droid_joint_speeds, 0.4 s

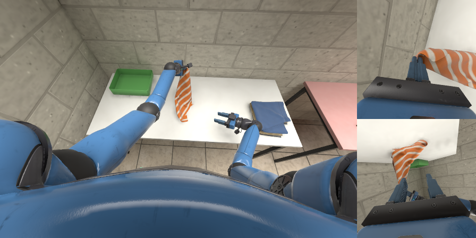R joints 29 9 76 68 -90 -95, 528 -227 196, 42 82 -38, -89 46 0, 51. L joints -11 46 46 14 -38 91, 844 33 322, 77 -30 -57, -62 -9 -78, 2. Torso joints 836. Base. Head 5 62. Camera 95 5 943, 47 4 -88, 9 -100 0

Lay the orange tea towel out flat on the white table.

[-0.22, -0.01, 0.24, -0.36, 0.01, 0.23, 0.52, 0.00, 0.00, 0.00, 0.00, 0.00, 0.00, 0.97, 0.000, 0.000, 0.000, 0.000, 0.00, 0.00]
